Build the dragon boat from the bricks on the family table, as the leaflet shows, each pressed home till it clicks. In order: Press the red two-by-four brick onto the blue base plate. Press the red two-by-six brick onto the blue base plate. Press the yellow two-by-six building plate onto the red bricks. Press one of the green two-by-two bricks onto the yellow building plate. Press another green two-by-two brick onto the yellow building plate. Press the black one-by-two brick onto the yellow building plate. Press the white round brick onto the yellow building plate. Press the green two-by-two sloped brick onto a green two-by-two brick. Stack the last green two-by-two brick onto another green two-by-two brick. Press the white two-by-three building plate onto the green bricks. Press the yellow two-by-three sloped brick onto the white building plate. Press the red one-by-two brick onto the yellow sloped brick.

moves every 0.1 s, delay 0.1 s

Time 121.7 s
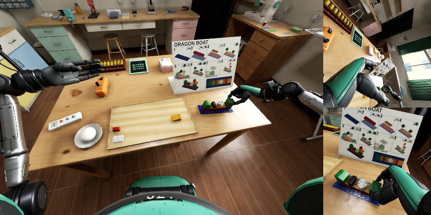C552 R596612348456590497493499600015t516525624i515565625m507545563r490543556l478542551e624552243 L438552338599488502497463407096t515512623i521394624m504394625r487393622l472396602e408593243 E498544

R500505499
R500507498501500500500
R500509498502500500500
R500510498502500500500t503539484
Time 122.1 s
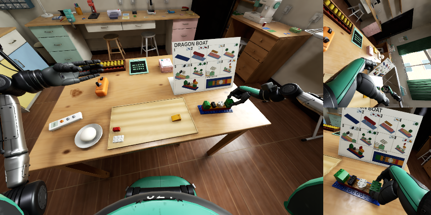C552 R596613348455589499493498600015t516525624i515564625m507545563r490543556l478542551e624552244 L438552339599488502497463407096t515512623i521394624m504394625r487393622l472396602e409593244 E498544

R500511497502500500500
R500512497502500500500
R500513497
hold
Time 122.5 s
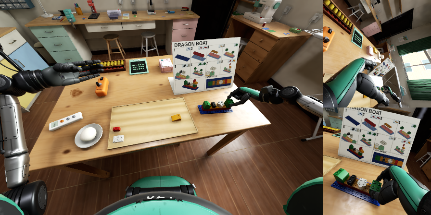C552 R596613349455589503493494600015t517525624i516565625m507545563r490543556l478542551e625551243 L438552339599488502497463407096t515512623i521394624m504394625r487393622l472396602e409593244 E498544

hold
R500514498496500499500
R499514499493500499500
R499514499491500499500
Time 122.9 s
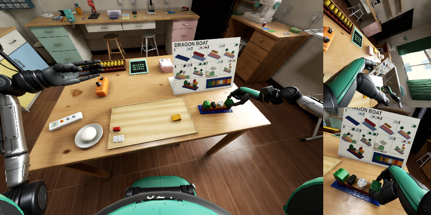C552 R597614349455589502493494600015t517526624i516565625m507545563r490543556l478542551e625552243 L438552339599488502497463407096t515512623i521394624m504394625r487393622l472396602e409593244 E498544

R500515499491500499500
R500515499493500499500
hold
hold
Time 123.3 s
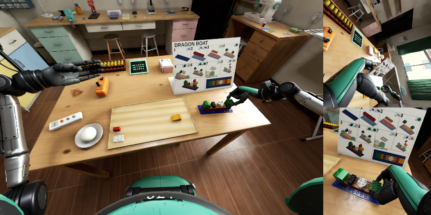C552 R597614349456590494493504600015t517524624i516564625m507545563r490543556l478542551e624554246 L438552339599488502497464407096t515512623i521394624m504394625r487393622l472396602e409593244 E498544

R500508498t501530489i504472488
R499503499t500511498i501490497
R499501499t500499500i499500500
R499500499t500499500i499501500
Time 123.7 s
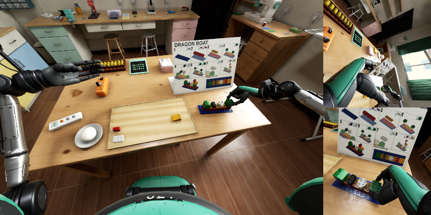C552 R596614349456590493493505600016t517524624i517564625m507545563r490543556l478542551e623553246 L438552338599488502497463407096t515512623i521394624m504394625r487393622l472396602e409593243 E498544

R500500499t501499500i500502500
R500498499t501499500i501502500
R500492499t500496500i500505500m500500502r500499502l500499501
R498485499i500507500m500499505r500497503
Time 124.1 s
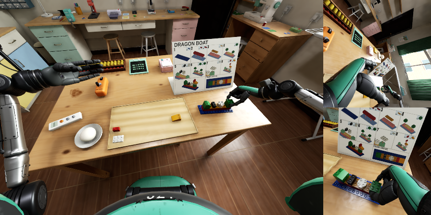C552 R596613348456590492493506600020t517521625i516567625m507545563r490543556l478542551e623553246 L438552338599488502497463407096t515512623i521394624m504394625r487393622l472396602e408593243 E498544

R490479496t498499500i499505500m500500506r500498506l501498505
R480477493500500501500m500500506r500499504l501499504
R467484489500499502500m500500506l501498504
R457493485500499503500t500504500i500498500m499499505r500500505l500499505
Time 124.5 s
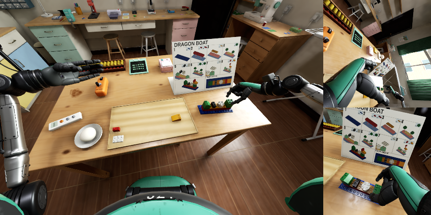C552 R592605347456589492493506600025t516519625i515573625m507544569r490540561l479540555e625548244 L438552338599488502497463407096t515512623i521394624m504394625r487393622l472396602e408593243 E498544

R452500483500499503500t500506500i500495500l500500504
R450503483500499503500
R450504483t500505500i500495500
R451504483500500503500t500505499i500495499
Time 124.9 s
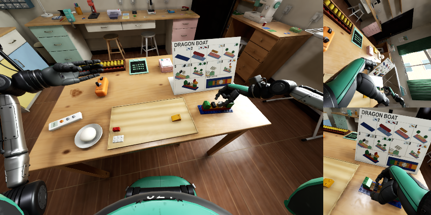C552 R574604341453588492492505600019t515523625i515570625m506543574r490540565l478539559e626545242 L438552338599488502497463407096t515512623i521394624m504394625r487393622l472396602e408593243 E498544

R451504483501500503500t501516496i502484496m500500498r500500498l500500498
R451505482500499503500t500503499i500496499m501500500r499500500l501500500
R451504483500499503500t501510497i501491497m500500498r500500498l501500498
R451504483500499503500t499492502i498508502m500500502r500500501l500500501
